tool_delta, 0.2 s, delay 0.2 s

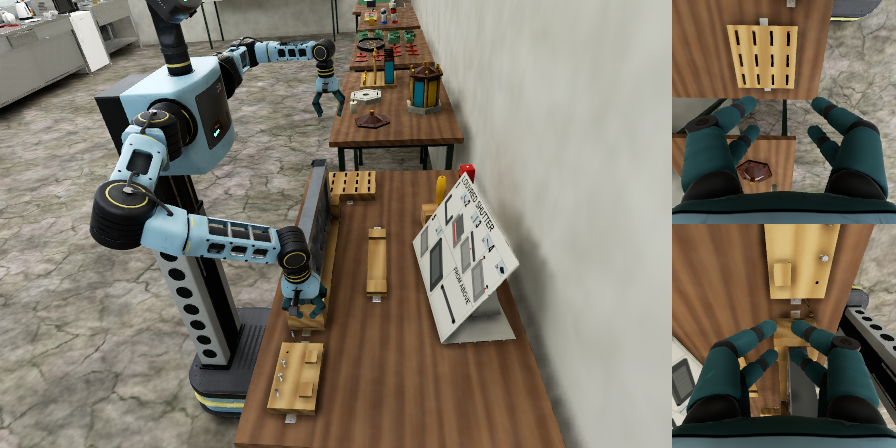R -125 728 669, 1 98 18, -100 0 9, 14, tips 19 -15 131, 19 15 131, -19 15 131, -19 -15 131. L -66 563 1502, 1 100 1, -100 1 8, 57, tips 18 36 131, 19 -37 131, -19 -36 131, -19 36 131. Base. Camera 892, -4 59 81, 100 8 0

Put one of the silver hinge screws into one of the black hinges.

R545542564501490500499t500501501i500500500m500500500r500499501 L500500500500500500501t500501500i500500500m500499500r500500500 B500500500
